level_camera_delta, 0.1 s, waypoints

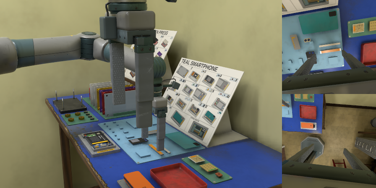R -22 167 547, 0 100 0, 35 0 -94, 128. L 32 444 1055, -1 100 0, 42 0 -91, 110. Base. Camera 1285, 0 25 97, 100 2 0

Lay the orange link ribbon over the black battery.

R500500501 L512512496501500499500 B500500500
